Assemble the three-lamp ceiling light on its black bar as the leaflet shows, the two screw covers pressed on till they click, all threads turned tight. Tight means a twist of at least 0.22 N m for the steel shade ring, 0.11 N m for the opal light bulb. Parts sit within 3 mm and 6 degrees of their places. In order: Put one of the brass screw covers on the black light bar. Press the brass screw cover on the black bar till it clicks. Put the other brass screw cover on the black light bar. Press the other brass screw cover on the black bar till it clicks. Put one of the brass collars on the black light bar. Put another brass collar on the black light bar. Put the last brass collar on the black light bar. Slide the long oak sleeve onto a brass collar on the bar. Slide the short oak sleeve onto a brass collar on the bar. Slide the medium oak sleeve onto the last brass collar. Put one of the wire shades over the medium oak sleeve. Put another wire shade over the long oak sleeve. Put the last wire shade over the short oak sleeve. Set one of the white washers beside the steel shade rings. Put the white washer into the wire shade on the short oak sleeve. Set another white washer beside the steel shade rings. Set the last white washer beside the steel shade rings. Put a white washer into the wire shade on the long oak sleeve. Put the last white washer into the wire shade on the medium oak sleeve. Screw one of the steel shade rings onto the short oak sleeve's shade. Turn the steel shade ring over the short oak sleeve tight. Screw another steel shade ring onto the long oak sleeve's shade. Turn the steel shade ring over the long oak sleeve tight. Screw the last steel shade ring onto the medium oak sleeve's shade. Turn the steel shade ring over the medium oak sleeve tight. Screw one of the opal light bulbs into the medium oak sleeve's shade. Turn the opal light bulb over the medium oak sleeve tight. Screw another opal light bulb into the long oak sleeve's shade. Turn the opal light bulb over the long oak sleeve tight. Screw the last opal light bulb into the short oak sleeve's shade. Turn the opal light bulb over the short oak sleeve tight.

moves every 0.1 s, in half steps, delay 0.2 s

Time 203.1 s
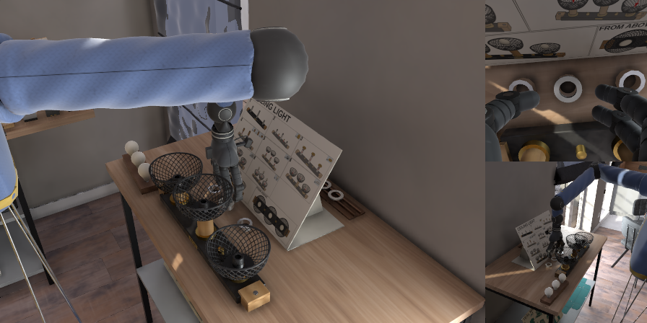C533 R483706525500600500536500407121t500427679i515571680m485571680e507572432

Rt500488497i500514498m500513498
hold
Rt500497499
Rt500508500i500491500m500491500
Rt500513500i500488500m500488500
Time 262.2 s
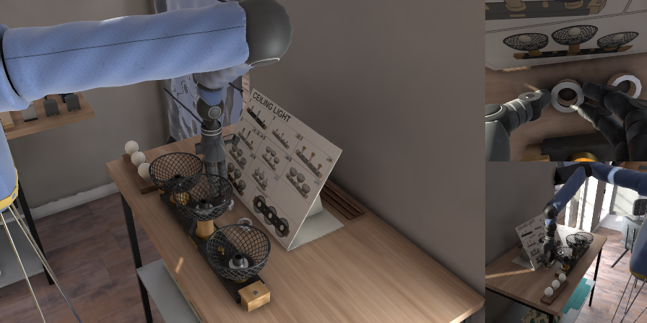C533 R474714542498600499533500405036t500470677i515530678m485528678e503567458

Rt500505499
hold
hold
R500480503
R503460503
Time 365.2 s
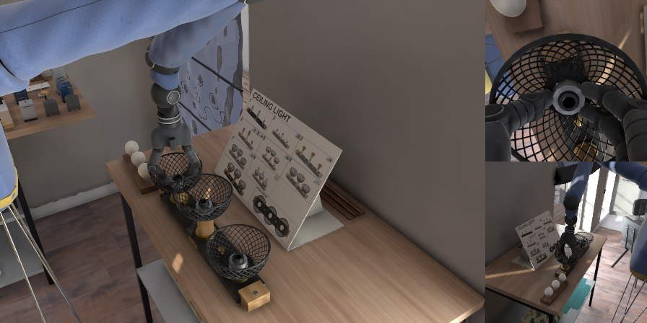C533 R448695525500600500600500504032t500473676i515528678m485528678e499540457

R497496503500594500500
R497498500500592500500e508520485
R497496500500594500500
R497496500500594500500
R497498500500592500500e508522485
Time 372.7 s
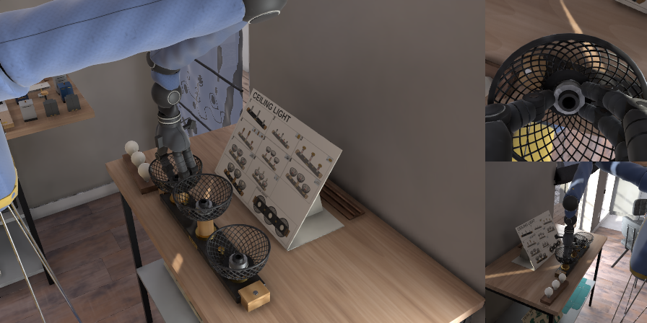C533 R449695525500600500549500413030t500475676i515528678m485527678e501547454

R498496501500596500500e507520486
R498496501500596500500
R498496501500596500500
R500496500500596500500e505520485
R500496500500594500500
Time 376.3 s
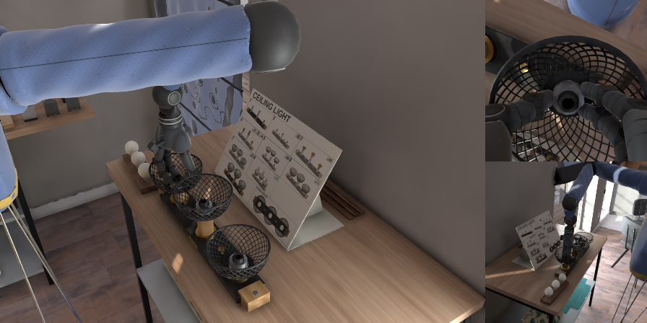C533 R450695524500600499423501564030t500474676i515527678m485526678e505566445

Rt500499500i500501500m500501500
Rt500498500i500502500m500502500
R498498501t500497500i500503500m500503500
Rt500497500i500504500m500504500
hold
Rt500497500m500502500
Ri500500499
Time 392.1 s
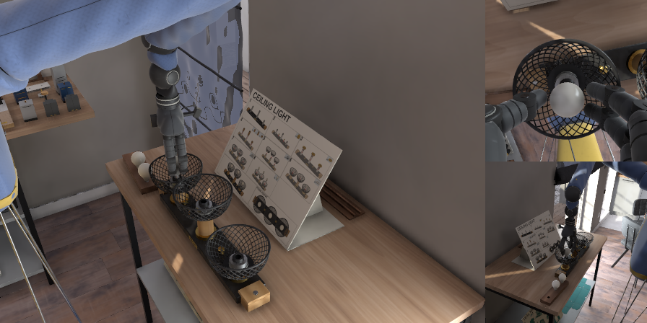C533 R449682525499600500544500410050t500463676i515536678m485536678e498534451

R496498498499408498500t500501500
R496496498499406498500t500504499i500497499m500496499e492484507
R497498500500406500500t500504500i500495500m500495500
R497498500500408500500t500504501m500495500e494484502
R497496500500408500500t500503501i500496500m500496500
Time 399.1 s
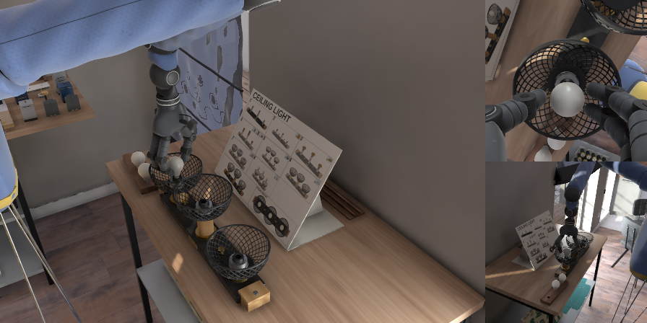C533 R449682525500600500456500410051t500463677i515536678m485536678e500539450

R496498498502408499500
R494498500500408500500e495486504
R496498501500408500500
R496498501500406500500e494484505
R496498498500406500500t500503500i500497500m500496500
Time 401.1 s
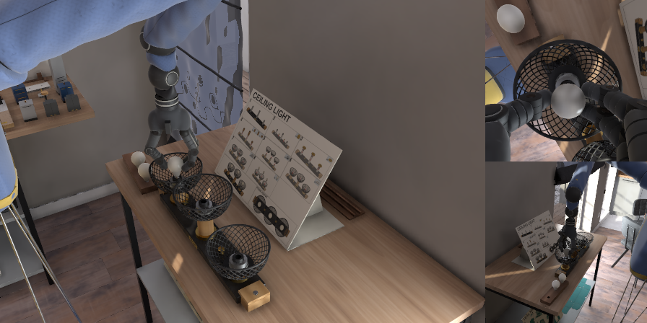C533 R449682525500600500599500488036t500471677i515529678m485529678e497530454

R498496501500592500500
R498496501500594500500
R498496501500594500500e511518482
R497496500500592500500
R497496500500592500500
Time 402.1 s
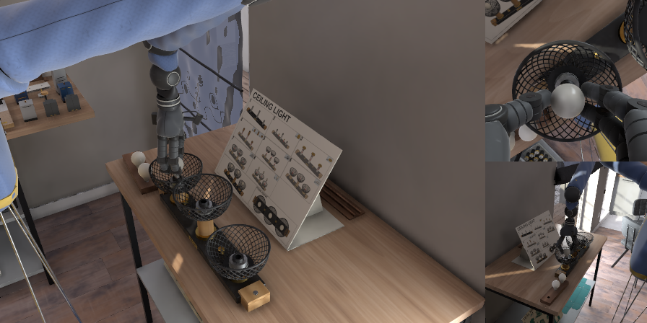C533 R450683525500600500466500406035t500470676i515528678m485528678e501540449

R496496498500594500500
R496496498500594500500
R496496498500592500500e507516486
R496496498498592501500
R496496498498594501500e503514492
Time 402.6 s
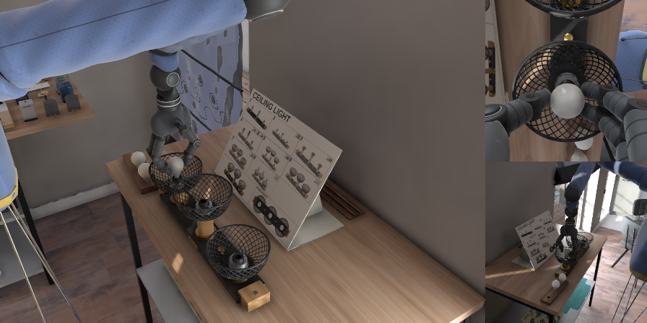C533 R450683525500600501403500476035t500470676i515528678m485528678e502545447

R496496498500594500500
R494496500500594500500
R494496500500592500500e505516490
R494496500500592500500
R494496500500592500500
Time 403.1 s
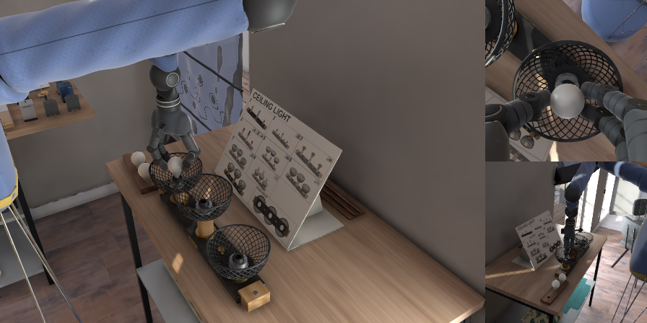C533 R450683524500600500416500554035t500470676i515528678m485528678e503549445

R494496500500592500500e507514486
R494496500500594500500
R493496501500594500500e505516490
R493496501501594502500
R494496502501586502500t500507498i500496499m500495499e504514489
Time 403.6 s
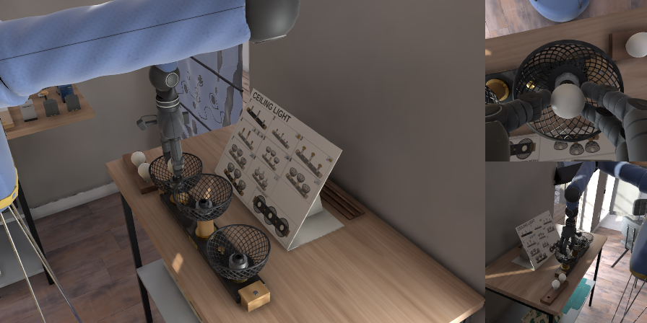C533 R449683524500600500489500599035t500470676i515528678m485528678e504553444

R496496501500552500500t500502500i500499500m500498500
Rt500499500i500501500m500501500
R496496501500502500500t500498500i500502500m500502500
R497496500500494500500t500497500i500503500m500503500
R497498500500460500500t500496500i500504500m500504500
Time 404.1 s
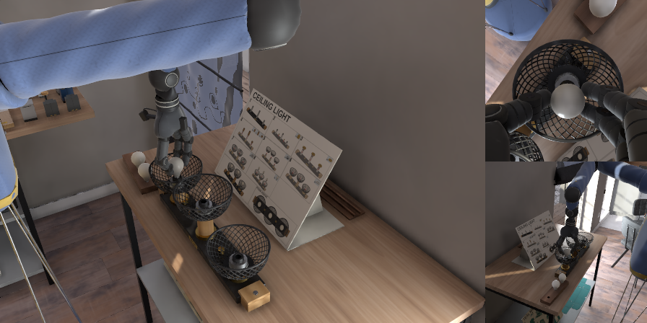C533 R449683524500600500538500592038t500469677i515530678m485530679e505555444

R500498500500424500500t500495500i500505500m500506500
R500498500500410500500e497486497
R498498501499408498500t500497500m500503500
R497498503499406498500
R498496501500406500500e499486496
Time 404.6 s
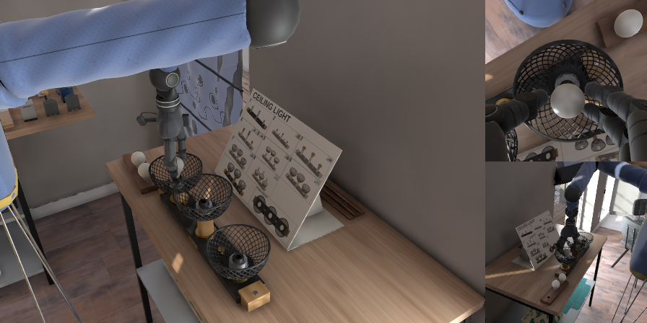C533 R449683524500600500484500599050t500463677i515535678m485536679e504552444

R498496501500408500500
R498498501502408499500e497486500
R497498503500406500500
R498496501500406500500
R497498503500408500500e497486500
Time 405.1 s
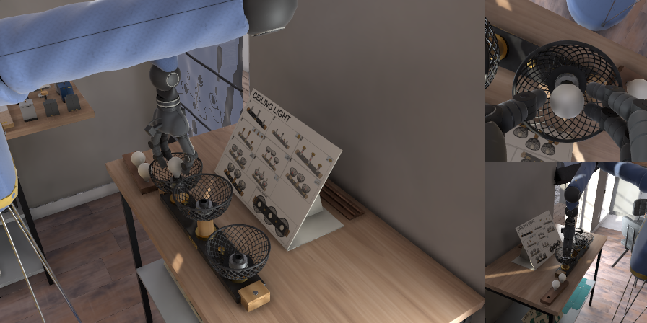C533 R449683525500600500408500540051t500463677i515536678m485536679e503548446

R497498503500408497500
R497496503500408497500
R496498501500406500500e497486500
R496498501500406500500
R497496503500406500500
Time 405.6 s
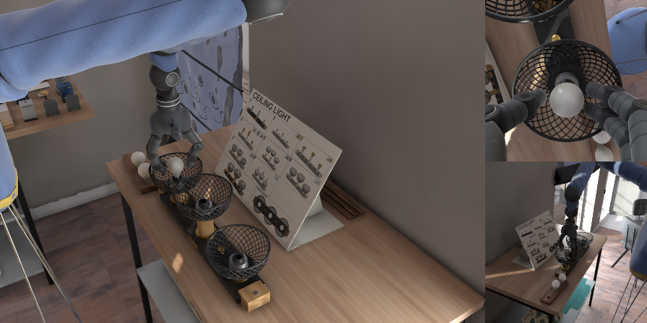C533 R450683525500600500408500462051t500463677i515536678m485536679e502543448

R496498501500406500500e495486504
R496498501500408500500
R496498501502408499500
R496498501500408497500e495482504
R496496501499408498500
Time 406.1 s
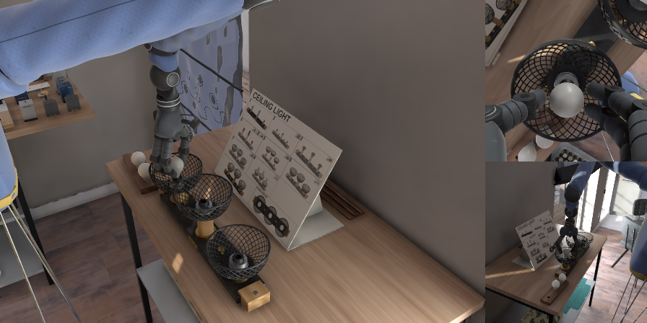C533 R449683525500600500481500402051t500463677i515536678m485536679e500539450

R496496501500406500500
R496498501500406500500e496486501
R496498498500408500500
R496498501500408500500t500503500i500497500m500496499e494484505
R497498500500406500500m500497499
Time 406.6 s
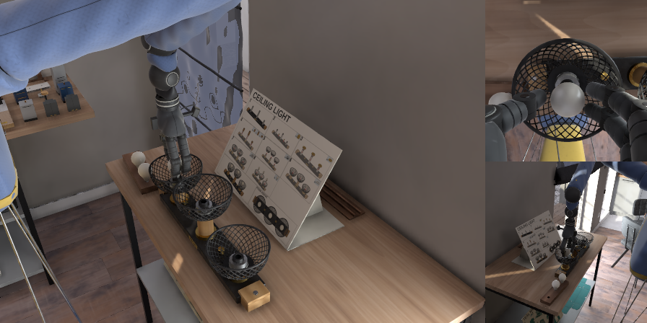C533 R449683525500600500565500424051t500463677i515536678m485536679e498534452

R497496500500406500500m500497500
R496496498500408500500t500505500i500495500m500495500e494484502
R496498498500408500500t500505500i500495500
R496498498500414500500t500505500i500495500m500495500
R497498500502446499500t500505500i500500499m500499500e496490501
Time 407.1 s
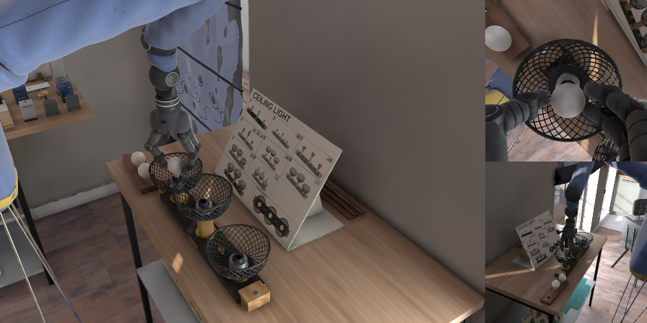C533 R449683525500600500600500494042t500467677i515531678m485532678e496529455

Rt500505500m500501500
R497496503500498500500t500502499i500497499m500498499
Rt500505498i500493499m500494499
R498498501t500507497i500490498m500491498
R497498500499508498500t500510497i500491498m500491498
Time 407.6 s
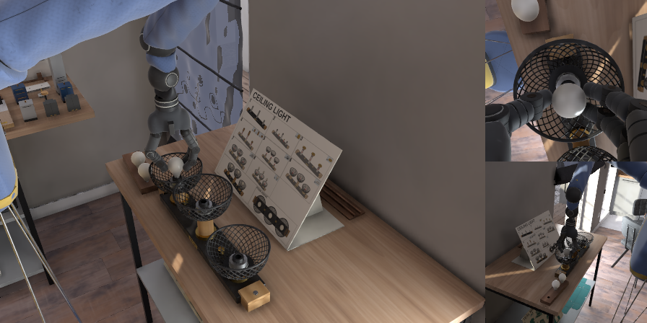C533 R449683525500600500596500527038t500471677i515531678m485531678e495527456

R496496501500542500500t500512497i500490498m500491498
R497496503500578500500t500512496
R497496503500594500500t500512496m500490497e511520488
R497498503500596500500
R497498503500598500500
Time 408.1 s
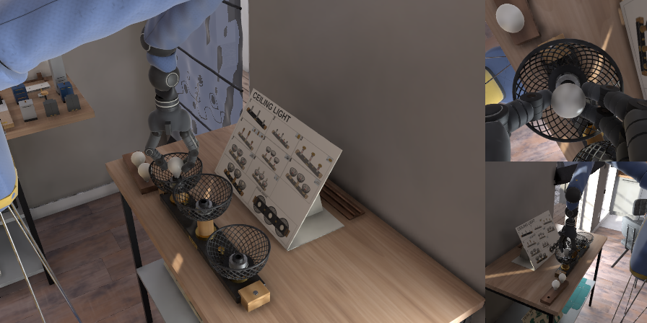C533 R449683525500600500599500487035t500471676i515529678m485529678e497530454

R498496501500598500500e508522488
R498496501500596500500
R498496501500596500500e508520488
R498496501500598500500
R498498501500598500500e508520488
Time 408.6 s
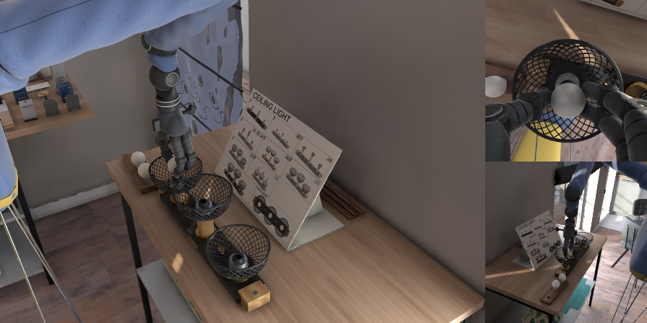C533 R449683525500600500549500413035t500471676i515529678m485528678e499536452

R500496500500596500500
R500496500500596500500e508520485
R499498498500596500500
R499496498500596500500e507518486
R499496498500590500500
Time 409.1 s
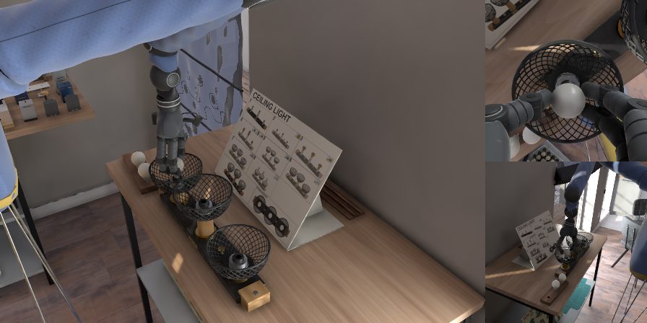C533 R450683525500600500452500412035t500471676i515528678m485528678e501541449

R499496498500570500500
R497496500500556500500e505510490
R497496500500550500500
R497496500500548500500
R496496498500548500500
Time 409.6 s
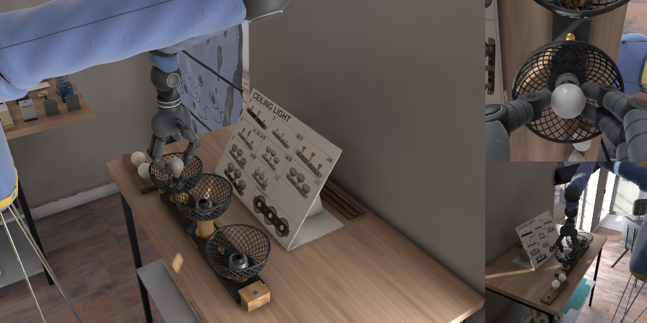C533 R450683525500600500410500457035t500471676i515528678m485528678e502544447

R496496498500544500500e502504493
R497496500500532500500
R497498503500486500500
hold
hold
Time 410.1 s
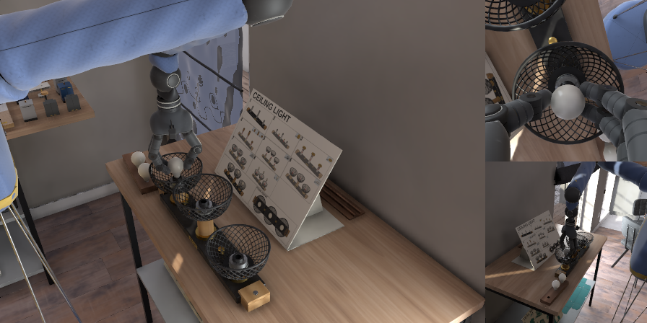C533 R450683524500600500401500483034t500471676i515527678m485529678e502545447

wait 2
Rt500507498i500496499m500494499
R496496501t500501500i500499500m500499500
Rt500499500i500501500m500501500
Rt500497500i500503500m500503500
Ri500503500
Rm500502500
Rm500500499
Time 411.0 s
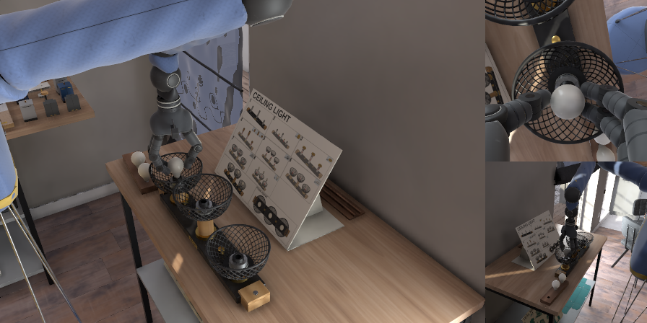C533 R450683525500600500402500480039t500468676i515529678m485531678e502545447

Ri500502500
Rt500499500m500500499
Rm500501501
R497486503m500501501
R495462504t500499500
R483446514500496500500
R463446540499486498500
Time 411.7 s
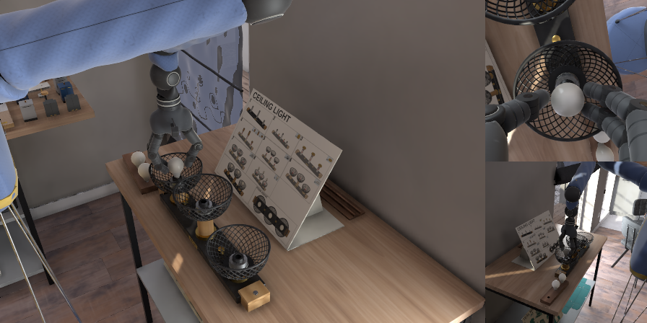C533 R450680525500600500402500480043t500467676i515532678m485533678e502543446

R443466562499474498500t500498500i500502500m500502500
R432496577500464500500e475496596
R429522580500458500500i500502500
R429530580500456500500
R429532577500456500500
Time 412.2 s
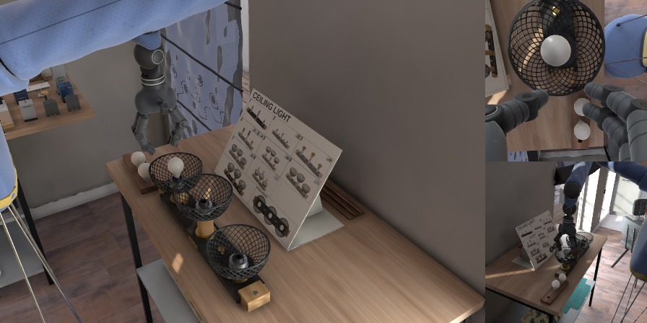C533 R434676544500600500413500451047t500465676i515534678m485534678e495539468

R429530574500456500500e460522601
R431532573503458500500e456518593
R432534572503460500500e455528589
R445536558500466500500e464532571
R465536539502478499500e477532547
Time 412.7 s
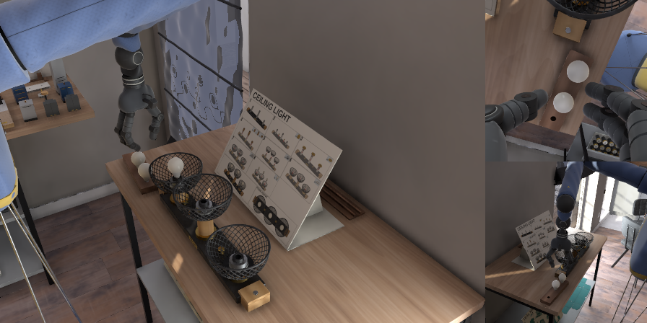C533 R417685562500600500437500423047t500464676i515534678m485535678e483545497

R482530519503490500500e491526521
R492514507
hold
hold
hold
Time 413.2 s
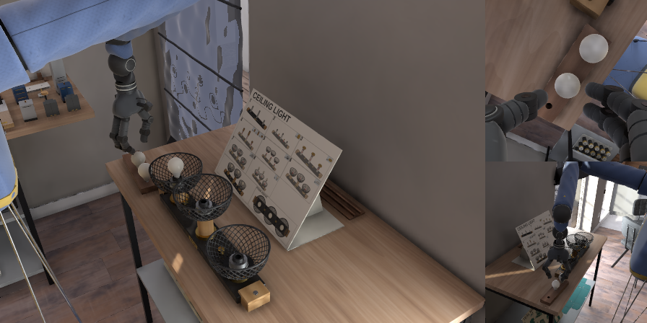C533 R412691568500600500446500416047t500464676i515534678m485535678e479550504

R497516500
R497534500500498500500
R497546500
R497546500
R497538500
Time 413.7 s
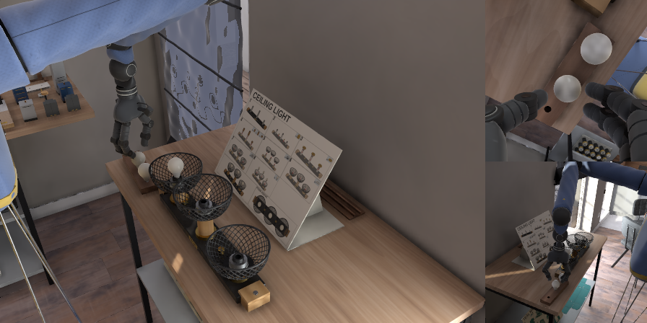C533 R412698568500600500446500416047t500464676i515534678m485535678e480555505

R497524500
R497510500
hold
hold
Rt500504500i500495500m500496500
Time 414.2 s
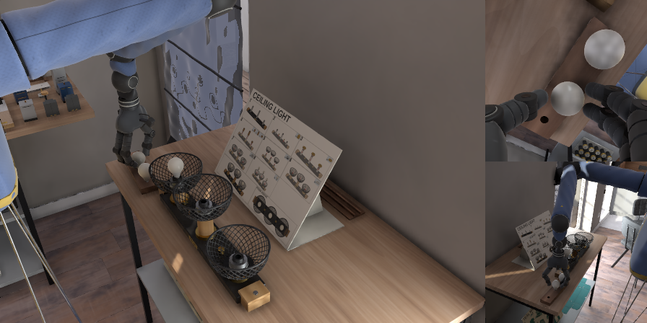C533 R412704568500600500446500416047t500464676i515534678m485535678e480560506

Rt500505500m500495500
Ri500495500m500495500
Rt500505500i500495500m500495500
Rt500499500i500499500m500495500
Rt500499500m500495500
Rt500503499i500497499m500499499
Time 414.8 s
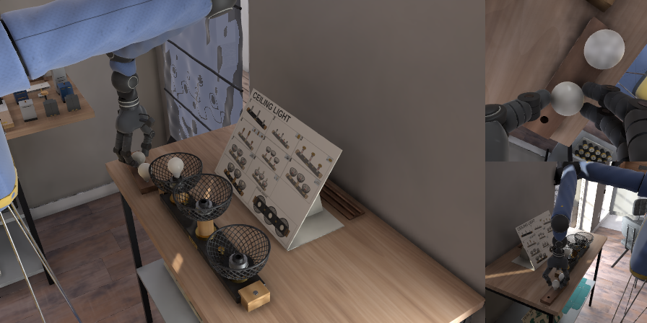C533 R412704568500600500446500416038t500469677i515530679m485529678e480560506

Rt500508498i500495499m500498499
Rt500507498i500496499m500499499
Rt500506499m500497499
Ri500495499
Rt500506499m500496499
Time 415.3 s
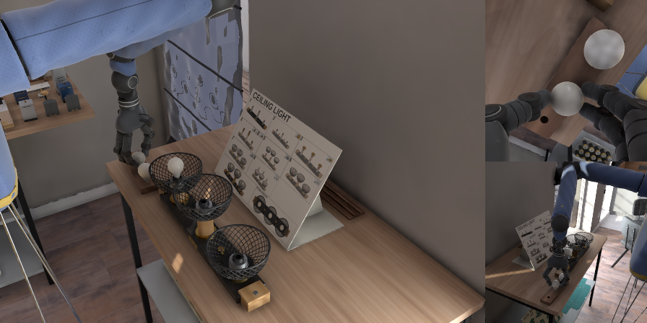C533 R412704568500600500446500416037t500469676i515529678m485528678e480560506

hold
R496496501
R496478501
R498456501t500507498i500494498m500496499
R498430501e500446487
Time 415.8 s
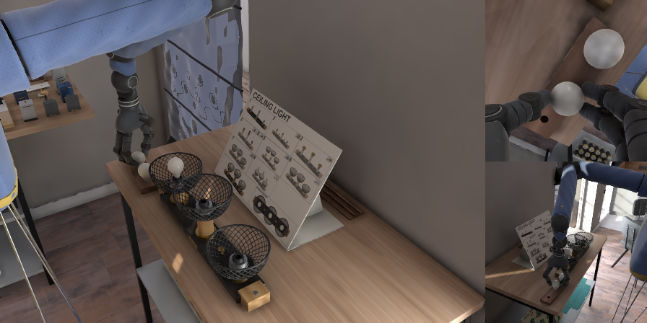C533 R412701568500600500446500416036t500470677i515529678m485528678e480559506

R497412500
R499396498m500495499
R503392495500496500500t500508498i500494499
R513398478497476500500e506418455
R527408461497456500500e510416438
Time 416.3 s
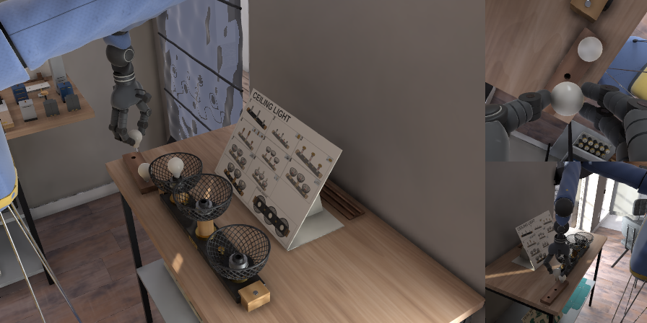C533 R413678567500600501447501415036t500470676i515529678m485528678e480541499

R541432441499444498500e524432418
R554456422500438500500e533452403
R562474415498436501500e534466399
R563484411497436500500e535474396
R560486414497436500500e530480394
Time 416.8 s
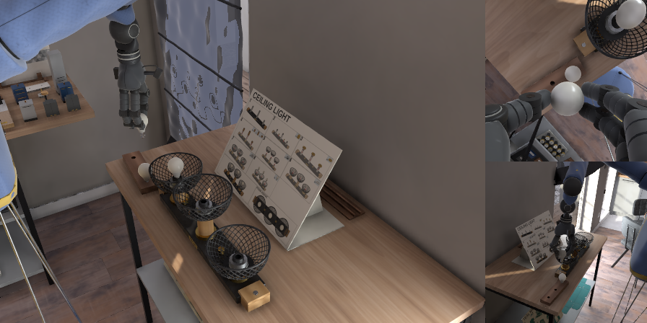C533 R426661549500600501497501400036t500470676i515529678m485528678e486523476

R560486414499436498500e526482390
R562486412499436498500e524484387
R560486414499436498500e520486385
R562488412497436500500e514488382
R562488412497436500500e510492380
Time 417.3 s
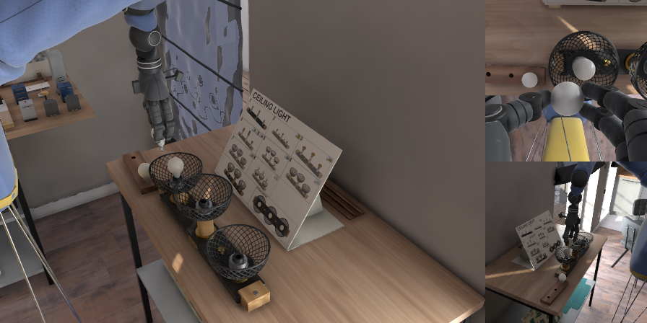C533 R443658525500600501555501417036t500470676i515529678m485528678e493517445

R563484414499436498500e505494377
R563486414499436498500e500498378
R562494412499436498500e497506381
R558506418499440498500e500522389
R549532431499446498500e514566403
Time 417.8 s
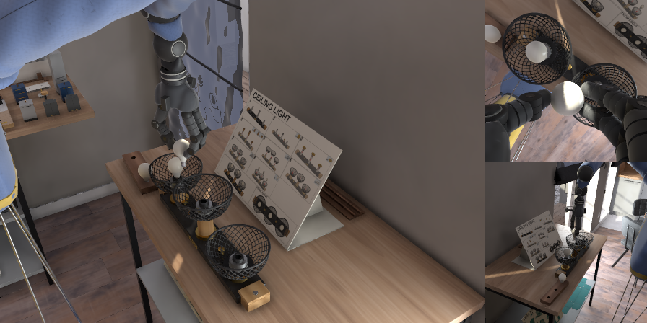C533 R461656500499600501593501464036t500470676i515529678m485528678e494516411

R538556449499456498500e520584435
R521562472497476497500e524580469
R503550492e522572486
R496526501499500498500e513546494
hold
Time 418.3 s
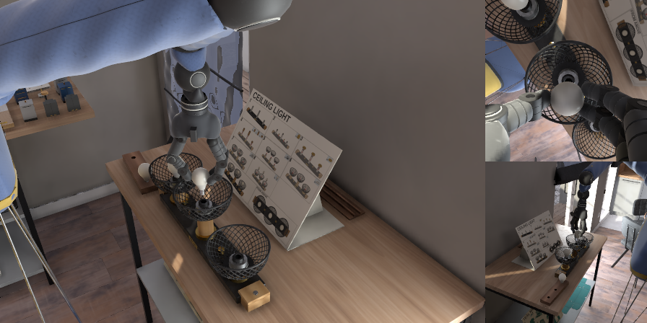C533 R470669488499600500600501495036t500470676i515529678m485528678e499534396

R496496501
hold
hold
R500504500
R500508500
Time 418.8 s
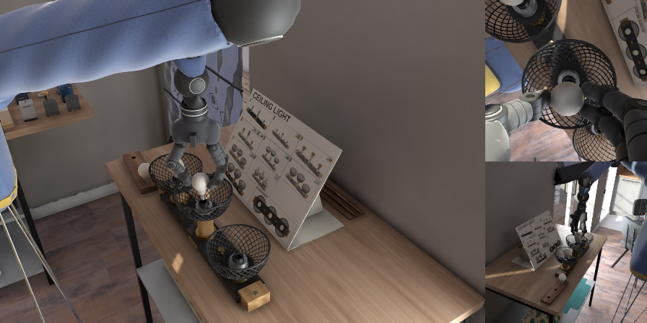C533 R470670488500600500600500495036t500470676i515529678m485528678e499536396

R500508500
R498508501
R496508501
R496508501
R497506503
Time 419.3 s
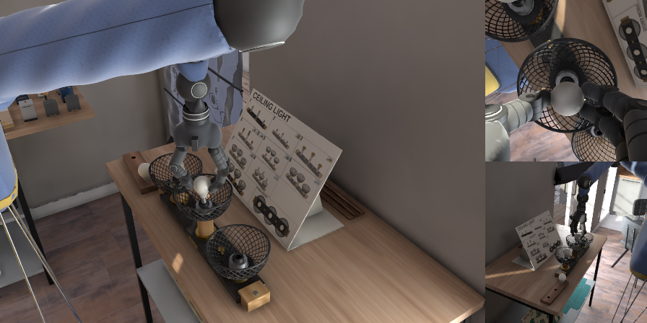C533 R471673488499600500600501495036t500470676i515529678m485528678e500538397

R498506501
R497498500
hold
Ri500492498
hold
